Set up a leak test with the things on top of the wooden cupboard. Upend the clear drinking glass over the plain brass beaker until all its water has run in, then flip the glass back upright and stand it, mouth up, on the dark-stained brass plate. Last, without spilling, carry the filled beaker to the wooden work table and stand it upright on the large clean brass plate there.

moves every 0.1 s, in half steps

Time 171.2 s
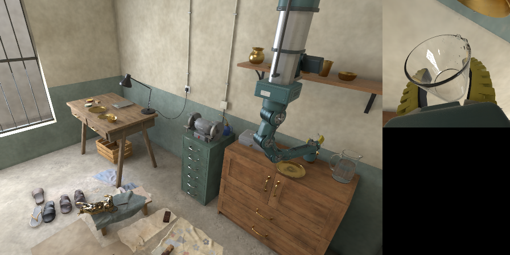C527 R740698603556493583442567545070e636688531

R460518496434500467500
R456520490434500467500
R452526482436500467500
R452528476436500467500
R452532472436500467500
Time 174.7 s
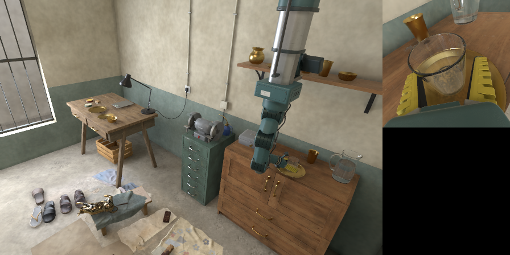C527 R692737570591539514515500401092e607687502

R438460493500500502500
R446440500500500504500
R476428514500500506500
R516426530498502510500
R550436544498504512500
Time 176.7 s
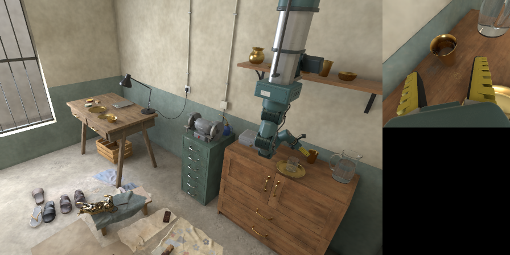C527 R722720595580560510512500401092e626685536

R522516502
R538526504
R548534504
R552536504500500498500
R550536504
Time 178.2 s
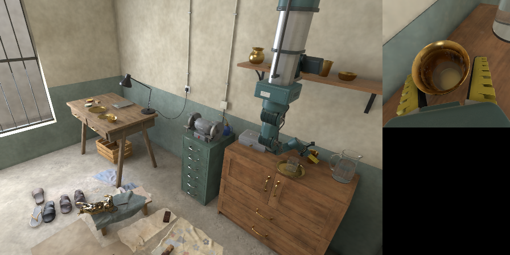C527 R745736598580559510512500401092e642685549

R500502500500500500460
R500500500500500500460
R500498500500500500460
R500500500500500500460
R500500500500500500490
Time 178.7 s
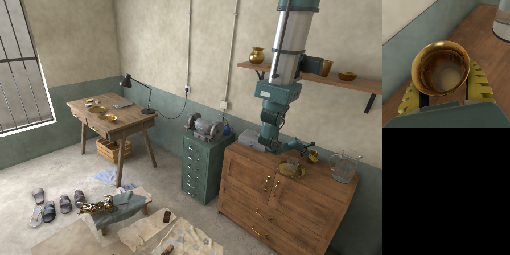C527 R745737598580559510512500401057e642685549

R500500500500500500490
R500500500500500500490
hold
hold
hold
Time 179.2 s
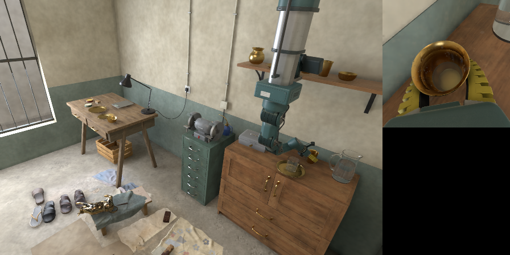C527 R745737598580559510512500401057e642685549

hold
hold
hold
R502500498
hold
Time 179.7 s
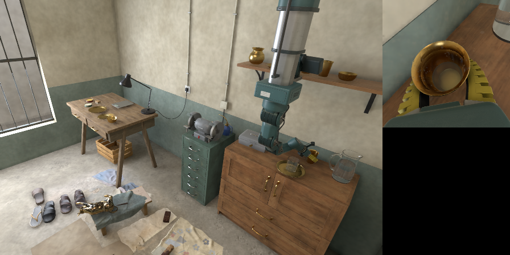C527 R745737598580559510512500401057e642685549

hold
hold
R500484500502502500500
R500468500
R500448502500502500500
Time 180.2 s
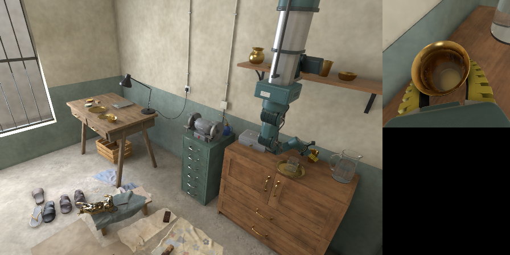C527 R745733598580559509511501401057e641685548

R498434500500504500500
R496424498500506500500
R494420494500508500500
R492418490500510500500
R488420488500514500500
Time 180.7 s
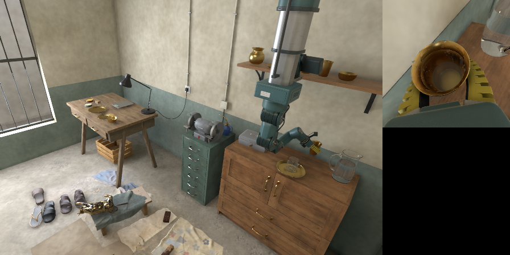C527 R743713596581559505505501400057e639681547

R482426482500516500500
R476432478498518500500
R472450474498516500500
R472466474500514500500
R478482476
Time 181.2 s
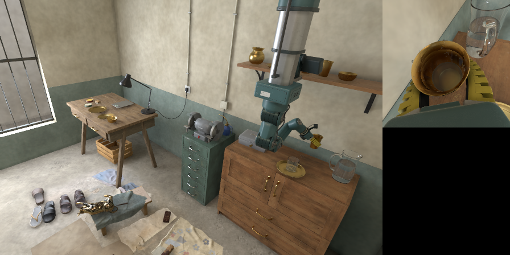C527 R736698590580559493491501400057e636679546

R484492484500504500500
R492496492
hold
R500500500
hold
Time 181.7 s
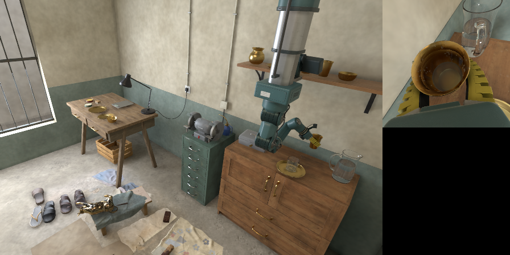C527 R734697588580559492490501401057e634680545

hold
R500498500
B500500499
B500502495
B500505488
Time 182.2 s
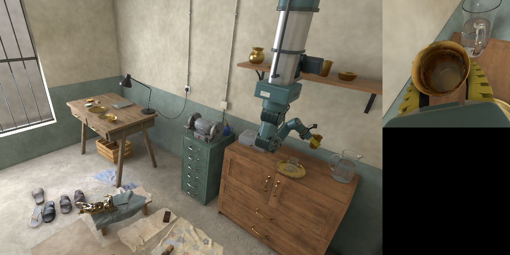C527 R734697587580559491489501401057e634680545

B500509482
B500512476
B499516471
B498519465
B498522459
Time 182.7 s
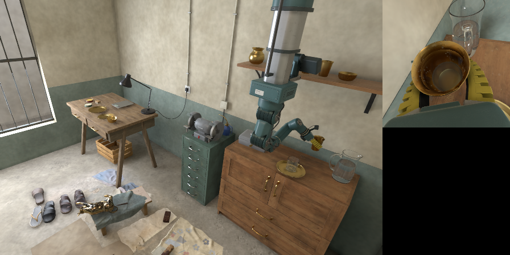C527 R734697580579559484479501402057e631680548

B498526454
B496530449
B493533445
B491536440
B489540436
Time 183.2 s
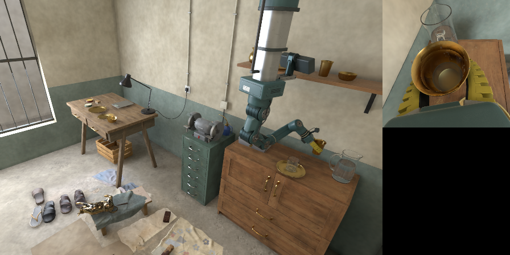C527 R729697566574559468460501408057e621680556

B486543432
B482546429
B478548426
B474549423
B470550421
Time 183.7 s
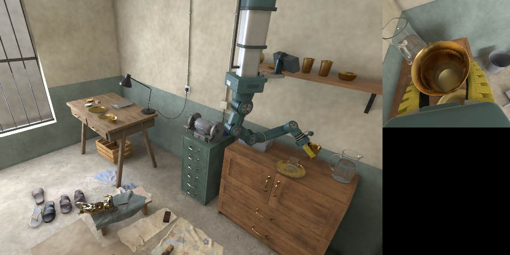C527 R710697549562559449436501423057e603680568

B466550419
B461549418
B457548417
B454546416
B451542416
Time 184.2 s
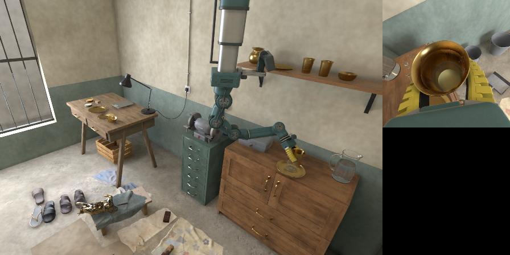C527 R674697532543559432415501447057e579680584

B449539417
B448535418
B447530419
B447526420
B447522422
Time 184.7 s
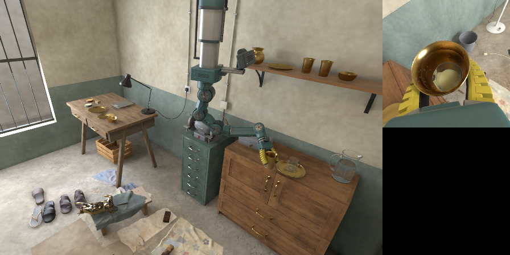C527 R626697520520559422403501476057e552680600

B449517425
B452513428
B455510431
B458507435
B462504439
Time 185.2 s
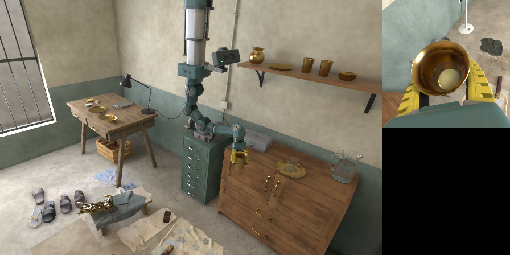C527 R578697515498559420400501503057e528680612

B465502443
B469500447
B473499452
B477499458
B480498463
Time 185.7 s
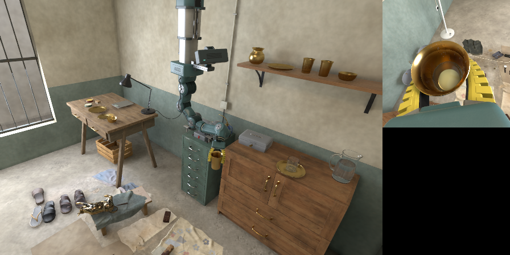C527 R543697515482559422403501523057e513680620

B484497469
B487497475
B490498480
B493499486
B497500492
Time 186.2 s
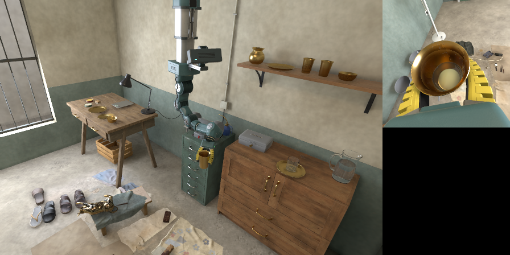C527 R526697516475559424405501532057e506680623

B499500497
B498499496
B495498490
B492498483
B489498477
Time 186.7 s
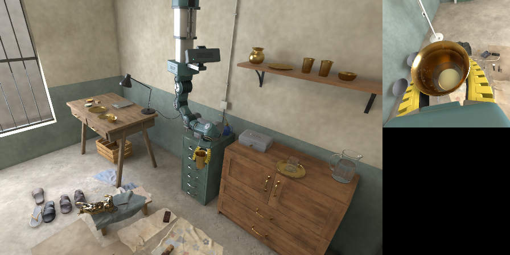C527 R521697516472559424406501535057e504680623

B486496472
B483495466
B479494460
B476491455
B473489450
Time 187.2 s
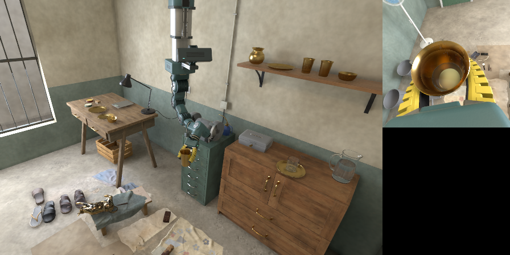C527 R495697520462559429412501548057e493680629

B470487445
B467484441
B464481437
B462478433
B460474430
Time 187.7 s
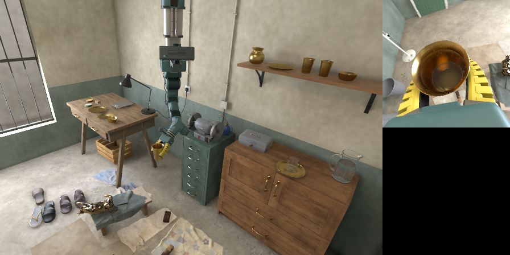C527 R449697535447559440425501567057e472680641

B459469426
B458464423
B458460421
B458456420
B460453418
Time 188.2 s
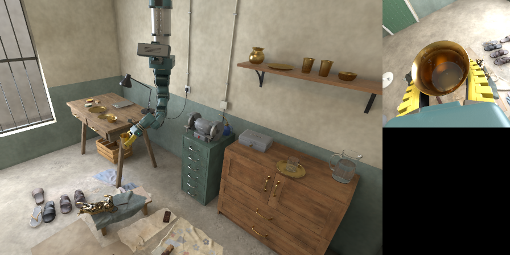C527 R388697566431559458448501586057e442680661

B462449417
B465445416
B469443416
B473442417
B477441418
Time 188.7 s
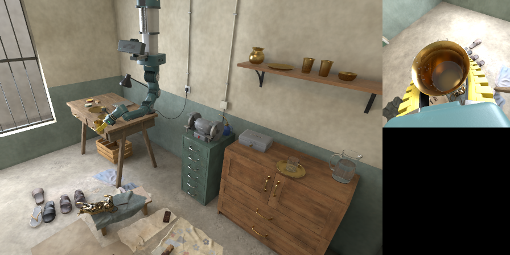C527 R327697614422559482478501598057e408680687

B481441418
B486442420
B490444422
B493446425
B497449427
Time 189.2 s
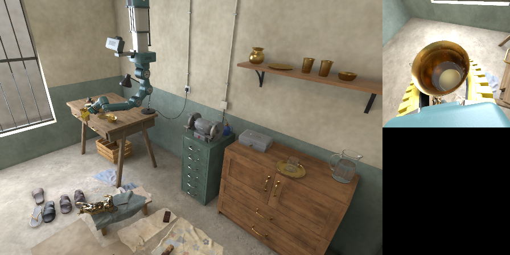C527 R278697668420559507509501600057e377680713

B500453430
B502457434
B505460439
B506464443
B506469447
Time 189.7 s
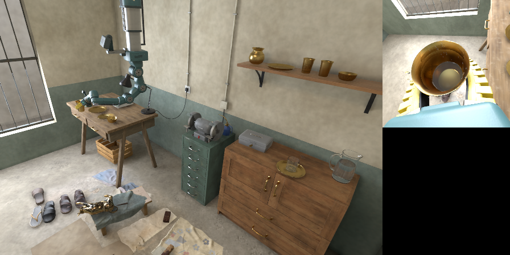C527 R248697714424559526533501594057e355680733

B507473452
B507477457
B507481462
B506484468
B505487474
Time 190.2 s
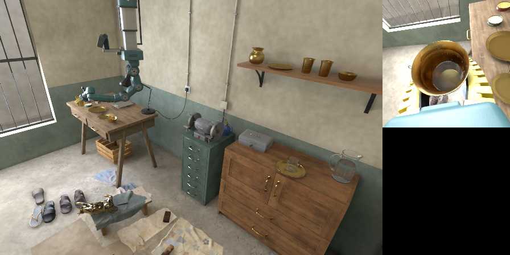C527 R235697744429559538548501588057e344680745

B504491480
B503494486
B502496491
hold
hold
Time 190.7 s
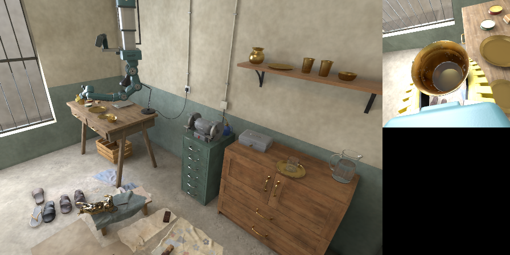C527 R232697753431559542552501585057e340680749

hold
hold
R500500514
R502500530
R502502550
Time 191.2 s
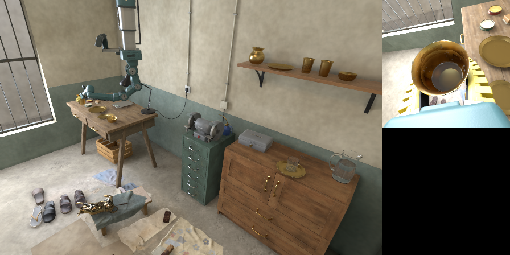C527 R232697756431559542552501585057e341680750

R501504564
R503508578500502500500
R503510588500504500500
R503514592500506500500
R503514592502506500500
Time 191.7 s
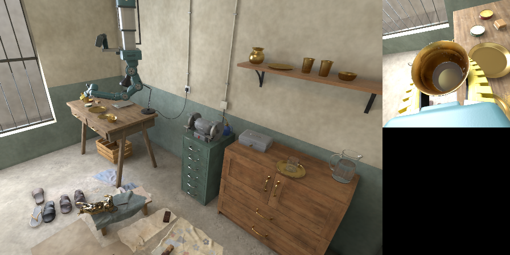C527 R232700777432560543554501584057e344681755

R503520590502506500500
R503524590500506500500
R505526588500508500500
R505530588502510500500
R503536584502510500500
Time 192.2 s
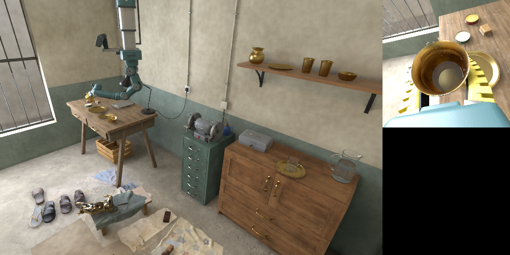C527 R233707802435559548560500580057e343682760

R503542582500512500500
R503550576500512500500
R501558570500512500500
R501568560500512500500
R502572548502512500500
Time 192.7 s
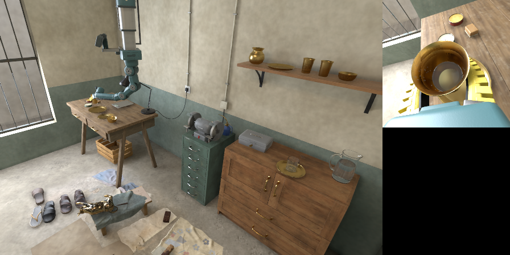C527 R234722823441560555568500573057e337684765

R502574532
R500570520500504500500
R502562510
R500550502
R500540500
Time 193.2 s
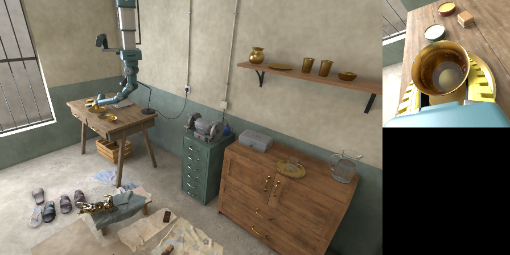C527 R234740829444559557571500570057e332686767

R498532500
R498522500
R500516498
hold
R500504500
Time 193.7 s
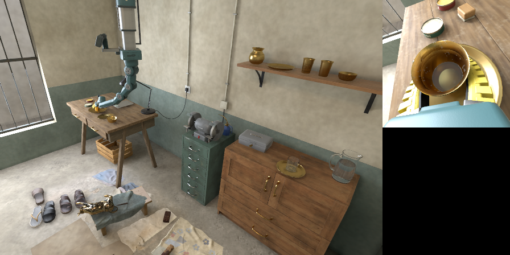C527 R234746829443559557571500570057e331687768

hold
hold
R500498500500500500500
hold
hold
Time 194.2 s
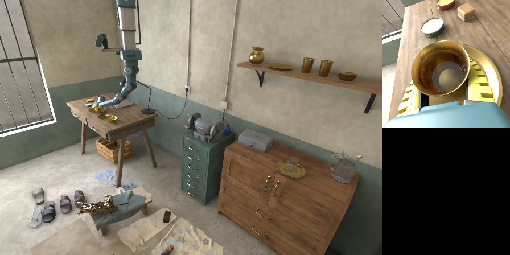C527 R234746829443559557571500570057e331687768

hold
R498500500500500500531
hold
R500500500
hold
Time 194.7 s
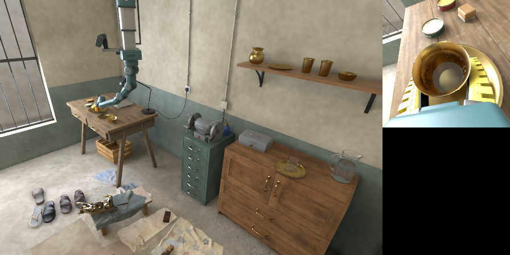C527 R234745829443559558571500570074e330687768

hold
hold
hold
R506496494
R516490484
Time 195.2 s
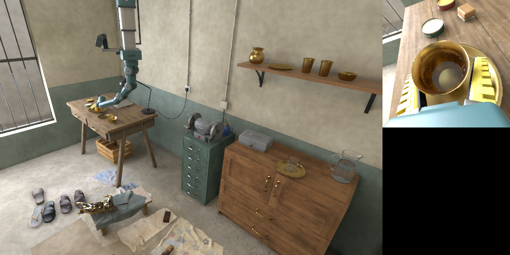C527 R234745828443559557571500570092e331687768

R526478474
R534466466
R540456460
R544450454
R542442454
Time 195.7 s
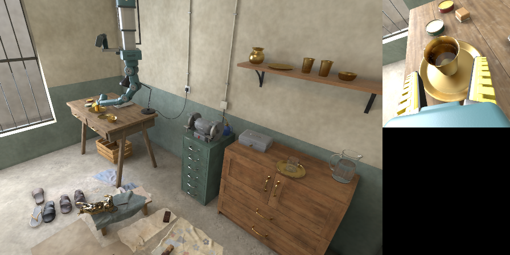C527 R244735818443559557571500571092e346689762

R538438458
R532438468
R522442478
R512452486
R506464492
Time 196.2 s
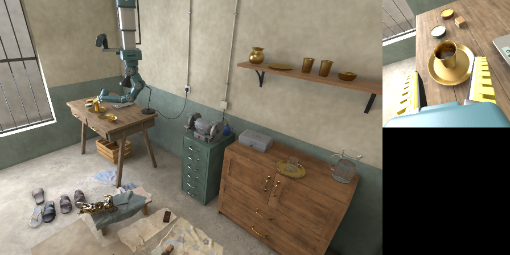C527 R252721811443559557571500571092e357687760

R504482498
hold
R500500500
hold
hold
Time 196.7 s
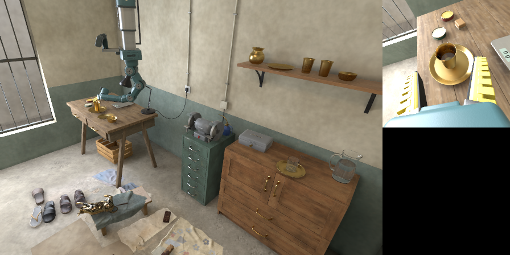C527 R253717810443559557571500570092e357686759

hold
hold
hold
hold
hold
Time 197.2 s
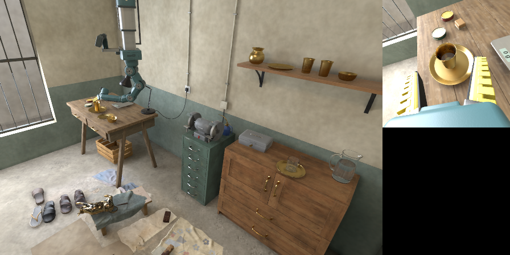C527 R253717810443559557571500570092e357686759

hold
hold
hold
hold
hold
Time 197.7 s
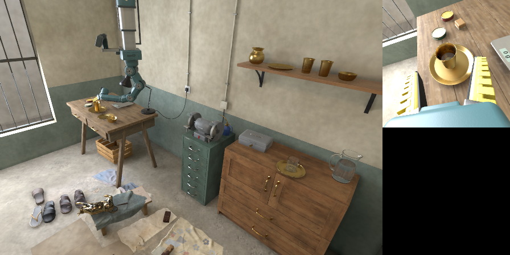C527 R253717810443559557571500570092e357686759

hold
hold
hold
hold
hold
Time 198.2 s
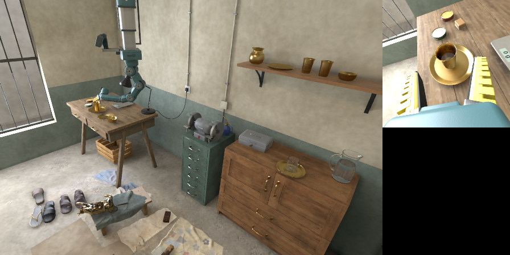C527 R253717810443559557571500570092e357686759

done
